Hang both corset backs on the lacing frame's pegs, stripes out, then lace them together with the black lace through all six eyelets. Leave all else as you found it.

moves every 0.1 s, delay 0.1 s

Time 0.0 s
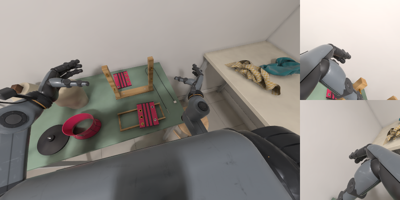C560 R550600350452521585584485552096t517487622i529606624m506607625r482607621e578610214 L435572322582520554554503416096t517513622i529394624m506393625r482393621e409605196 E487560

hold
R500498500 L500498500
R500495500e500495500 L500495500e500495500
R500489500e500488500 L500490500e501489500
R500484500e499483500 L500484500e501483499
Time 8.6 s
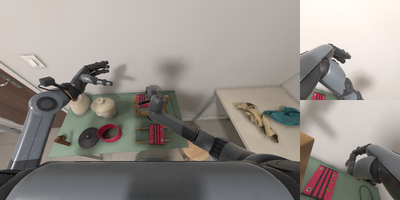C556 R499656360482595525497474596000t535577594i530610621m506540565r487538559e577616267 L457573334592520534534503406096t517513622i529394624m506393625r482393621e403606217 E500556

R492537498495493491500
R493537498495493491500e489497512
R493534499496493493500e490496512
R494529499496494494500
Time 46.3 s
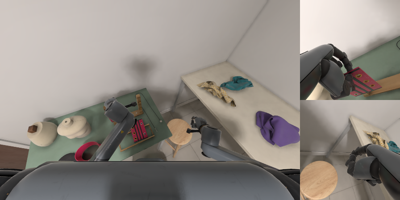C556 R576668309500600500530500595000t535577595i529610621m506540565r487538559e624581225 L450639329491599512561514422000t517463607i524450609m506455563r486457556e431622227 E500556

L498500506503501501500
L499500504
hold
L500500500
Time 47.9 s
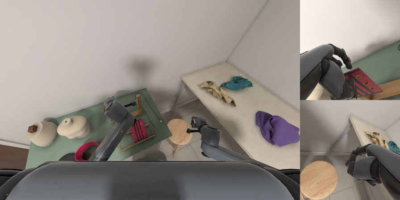C556 R576668309500600500530500595000t535577595i529610621m506540565r487538559e624581225 L450639331491598515560517422015t517476608i526433609m506455569r487460563e430622227 E500556

Lm500501505r500500504
hold
hold
L500499500m500500501
L500494500
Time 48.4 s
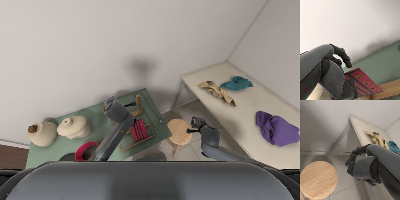C556 R576668309500600500530500595000t535577595i529610621m506540565r487538559e624581225 L450639331491598515560517422015t517476608i526432609m506456574r487460566e430622227 E500556

L500488500
L500480499e500501509
L503475498e502501511
L514477490498501499500e508502509
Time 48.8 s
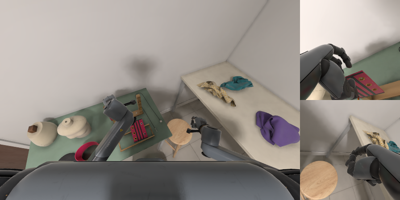C556 R576668309500600500530500595000t535577595i529610621m506540565r487538559e624581225 L450632331491598515560518422015t517476608i526432609m506456575r487460566e430622230 E500556

L527484482495503498500e514503506
L536499480494504497500e516503501
L539514482493504496500e516502497
L538524486493504496500e515502496
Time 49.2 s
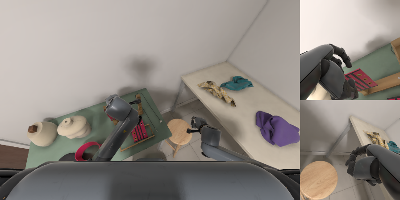C556 R576668309500600500530500595000t535577595i529610621m506540565r487538559e624581225 L462629324495599509557510419015t517476608i526432609m506456575r487460566e436623231 E500556

L536529489493505496500e513501496
L531532492494504496500e510501495
L524533495495503497500e505500497
L514535499497502498500e494499500
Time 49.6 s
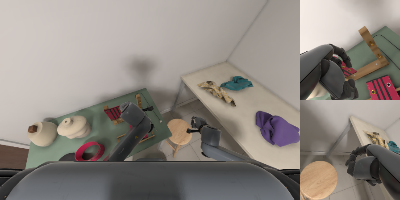C556 R576668309500600500530500595000t535577595i529610621m506540565r487538559e624581225 L477642319500600499553499415015t517476608i526432609m506456575r487460566e440624229 E500556

L504535503e490498500
L498535505e492499498
L497534505e494499498
L497535505
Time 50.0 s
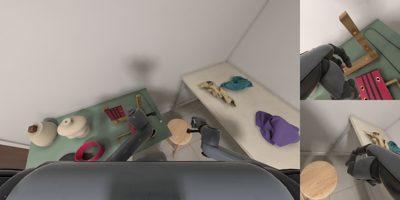C556 R576668309500600500530500595000t535577595i529610621m506540565r487538559e624581225 L479657321501600497552497414015t517476608i526432609m506456575r487460566e437623229 E500556

L497533505
L498529505
L498523504
L499513502
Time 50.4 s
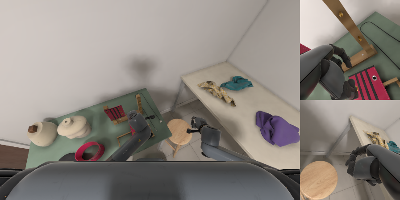C556 R576669309500600500530500595000t535577595i529610621m506540565r487538559e624581225 L477670323501600497552497415015t517476608i526432609m506456575r487460566e436623229 E500556

hold
hold
hold
L498508504500501500500
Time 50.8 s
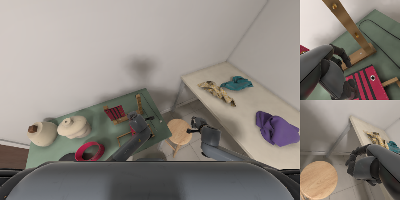C556 R576669309500600500530500595000t535577595i529610621m506540565r487538559e624581225 L477672323501600498552497414015t517476608i526432609m506456575r487460566e436623229 E500556

L495518509499502499500
L494523512499502499500
L494524511500502500500
L496520507
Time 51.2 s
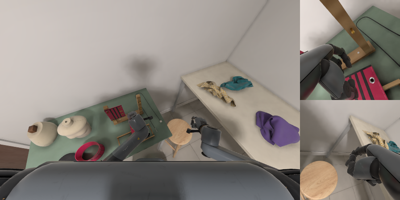C556 R576668309500600500530500595000t535577595i529610621m506540565r487538559e624581225 L475681327502600496549496413015t517476608i526432609m506456575r487460566e436623232 E500556

L498515502
L500513499
L501511498
L501506499
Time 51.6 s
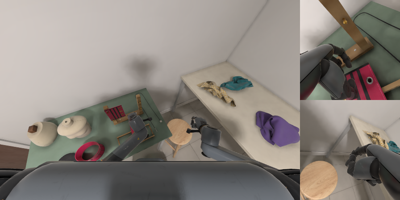C556 R576668309500600500530500595000t535577595i529610621m506540565r487538559e624581225 L475687328501600497549496413015t517476608i526432609m506456575r487460566e436623234 E500556

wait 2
L500500500
hold
L500502500
L500503500
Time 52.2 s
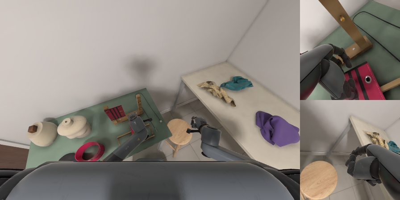C556 R576668309500600500530500595000t535577595i529610621m506540565r487538559e624581225 L475688328501600497549496413015t517476608i526432609m506456575r487460566e436623234 E500556

L500502498e496500500
L500501496
L498500495
L498500494
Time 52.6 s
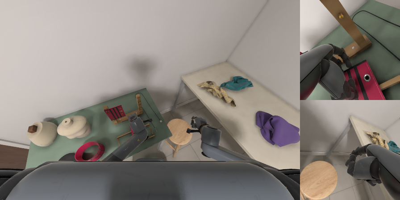C556 R576668309500600500531500595000t535577595i529610621m506540565r487538559e624581225 L475689327502600497549496413015t517476608i526432609m506456575r487460566e435623233 E500556

L498501494
L498501494
L499501494
L501501495
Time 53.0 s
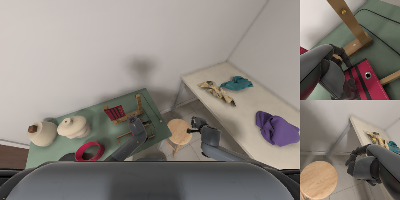C556 R576668309500600499530500595000t535577595i529610621m506540565r487538559e624581225 L474689324501600497549497413016t517476608i526430609m506456575r487460566e434623231 E500556

L500500500i500502499
hold
Li500503499
hold
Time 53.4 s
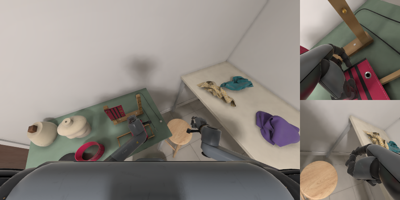C556 R576668309500600500530500595000t535577595i529610621m506540565r487538559e624581225 L474689325501600497549496413016t517476608i526431609m506456575r487460566e434623231 E500556

hold
Li500503499
hold
L501494498501501499500
L502485495
L503477491505502501500
L505473488510502503500
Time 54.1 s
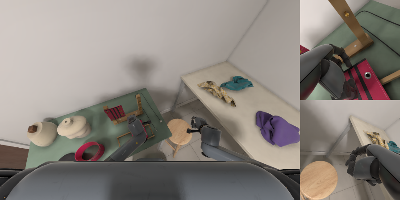C556 R576668309500600499530501595000t535577595i529610621m506540565r487538559e624581225 L474684323502600498548498412016t517476608i526431609m506456575r487460566e433622227 E500556

L506472484512502505500i500504499
L507473482513503507500
L508476480513503507500
L509479478513503507500e491494486
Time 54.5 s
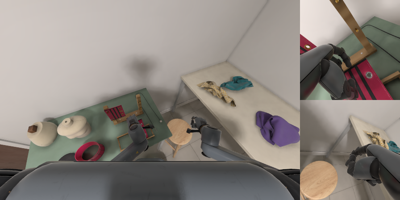C556 R576668309500600499530500595000t535577595i529610621m506540565r487538559e624581225 L477673318494598517544518412015t517476608i526432609m506456575r487460566e430620220 E500556

L510481476512502507500e491494488
L511483474512502507500
L511487472513502507500
L512490471513501507500
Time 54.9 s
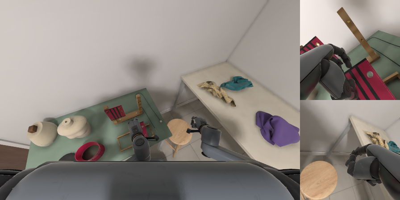C556 R576668309500600499530500595000t535577595i529610621m506540565r487538559e624581225 L481664308485593535539538416015t517476608i526433608m506456575r487460566e427618214 E500556

L513493470513500506500i500502500
L513496470513500506500
L512499472512500505500
L510502476510500505500i500501501
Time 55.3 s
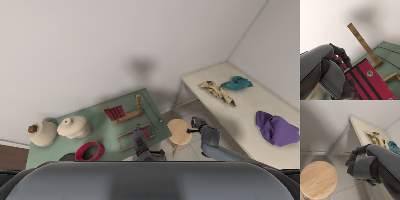C556 R576668309500600500530500595000t535577595i529610621m506540565r487538559e624581225 L486661296477582552534557425014t517476608i526433608m506456575r487460566e428617211 E500556

L507502484507500503500i500500501
L503502493
hold
hold
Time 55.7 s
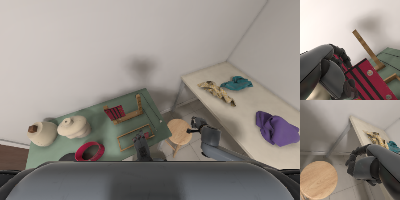C556 R576668309500600500530500595000t535577595i529610621m506540565r487538559e624581225 L488661291475577559532564430015t517476608i526433609m506456575r487460566e429617210 E500556

L500500500i500500499
L500499500
L500498500500500501500
L500498500i500499500
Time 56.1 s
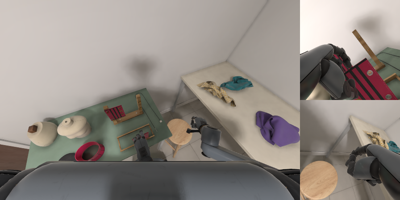C556 R576668309500600500530500595000t535577595i529610621m506540565r487538559e624581225 L488661291475577559532564430015t517476608i526433608m506456575r487460566e429617210 E500556

hold
hold
hold
L497499502494499496500
L493499505487497493500
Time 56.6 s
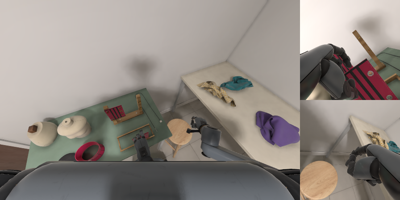C556 R576668309500600500530500595000t535577595i529610621m506540565r487538559e624581225 L488660291474577558532563430015t517476608i526432608m506456575r487460566e429617209 E500556

L492499506484496492500
L493499506484496492500
L494499505484496492500
L495500504484497492500e506500496
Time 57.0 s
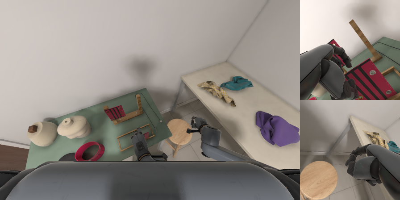C556 R576668309500600500530500595000t535577595i529610621m506540565r487538559e624581225 L486660293482591537543541419015t517476608i526432608m506456575r487460566e431615205 E500556

L497502503484497492500
L499503502485496492500
L499503501485496493500
L499502501487497494500
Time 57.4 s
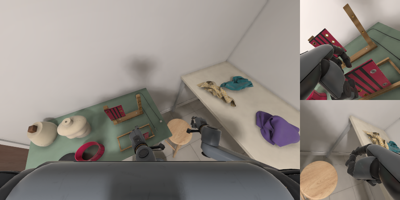C556 R576668309500600500531500595000t535577595i529610621m506540565r487538559e624581225 L485661293493599514551516415015t517476608i526432608m506456575r487460566e435616204 E500556

L500501500492498496500
hold
hold
hold
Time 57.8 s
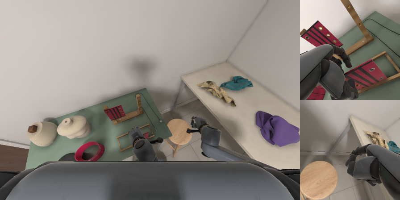C556 R576668309500600500530500595000t535577595i529610621m506540565r487538559e624581225 L485662293497600504553505415015t517476608i526432608m506456575r487460566e437616204 E500556

Lt500495500i500504501
hold
Li500505500
Lt500498500i500505500
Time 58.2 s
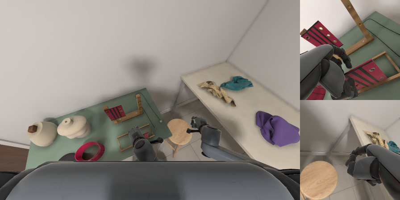C556 R576668309500600500530500595000t535577595i529610621m506540565r487538559e624581225 L485662293497600504553505415010t517472608i526435609m506456575r487460566e438616204 E500556

Li500505500
Lt500498500i500505500
Lt500498500i500505500
Lt500497500i500505500
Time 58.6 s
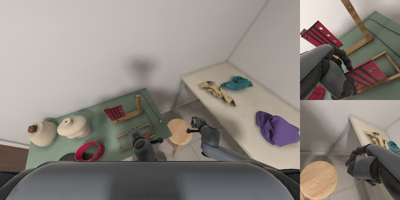C556 R576668309500600500530500595000t535577595i529610621m506540565r487538559e624581225 L485662293497600504553505415004t518470608i525441609m506456575r487460566e438616204 E500556

Lt500496500i500505500
Lt500496500i500505500
Lt500496500i500505500
Lt500496500
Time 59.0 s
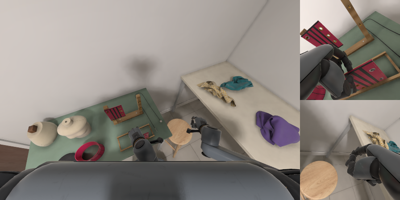C556 R576668309500600500530500595000t535577595i529610621m506540565r487538559e624581225 L485662293497600504553505415000t518466608i524447609m506456575r487460566e438616204 E500556

Lt500500499i500501499
Lt501495497i500506496m500500498r500500499
Lt501489494i499511492m500500497r500500497
Lt502485492i499513490
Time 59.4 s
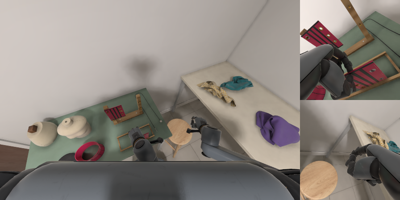C556 R576668309500600500530500595000t535577595i529610621m506540565r487538559e624581225 L485662293497600504553505415000t518465607i524449609m506456574r487460566e438616204 E500556

Lm500500497r500500497
L499496503501500500500t502485492i499514490m500500497r500500497
L496490508504500501500m500500497
L493483514505500502500m500500497r500500497
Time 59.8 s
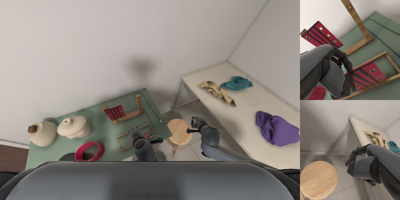C556 R576668309500600500530500595000t535577595i529610621m506540565r487538559e624581225 L484661294497600505553506416000t517464607i524450609m506456570r487459562e437616204 E500556

L491478518503500502500t503486493m500500497r500500497
L491476524
L493474529m500500497r500499498e505510524
L495474534499500499500e501513539
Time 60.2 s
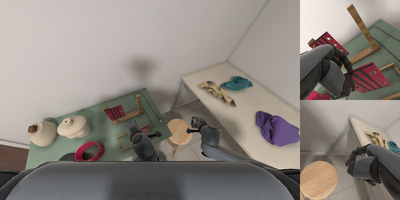C556 R576668309500600500530500595000t535577595i529610621m506540565r487538559e624581225 L481651303495599509553511416000t517464607i524450609m506456567r487459559e439619211 E500556

L499475539499499499500e508514545
L501477541498499498500m500499498r500499499e518511543
L501479541497499498500e522507541
L499484537496499498500
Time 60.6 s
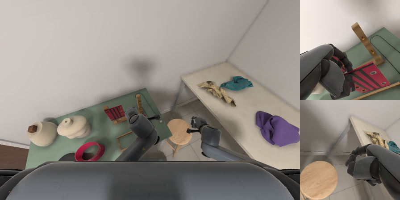C556 R577668309500600500531500595000t535577595i529610621m506540565r487538559e624581225 L481641319497600507554507416000t517464607i524450609m506456564r487458557e445624229 E500556

L495491531495499497500
L491497526495500497500
L490500522495500498500e501500523
L492501515496500498500e496500519
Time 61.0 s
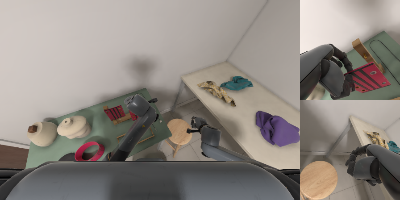C556 R576668309500600500530500595000t535577595i529610621m506540565r487538559e624581225 L478637332501600499555498417000t517464607i524450609m506455563r487458557e449624241 E500556

L496500507e496500509
hold
hold
hold
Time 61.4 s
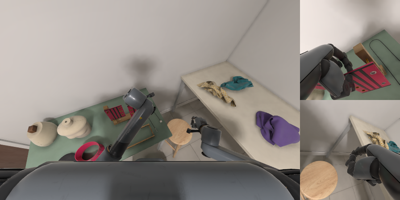C556 R576668309500600499531500595000t535577595i529610621m506540565r487538559e624581225 L477637335503600496555495417000t517464607i524450609m506455563r487458557e448624243 E500556

hold
L499501501503498502500
L499501502506496504500
L498501502509495505500
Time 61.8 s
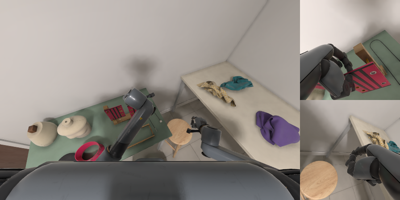C556 R576668309500600499530500595000t535577595i529610621m506540565r487538559e624581225 L477638335501600499557499418000t517464607i524450609m506455563r487458557e448624242 E500556

L498501502509495505500
L498501504506497503500
L497500506503499501500
L496500507502499501500e494499505
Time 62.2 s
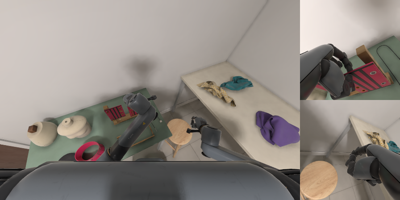C556 R576668309500600500530500595000t535577595i529610621m506540565r487538559e624581225 L475638337495599509561511422000t517464607i524450609m506455563r487458557e446624242 E500556

L497500507502500501500e491499508
L497500506e489499509
L497500506502500500500e489499508
L498500506503500501500e489498507
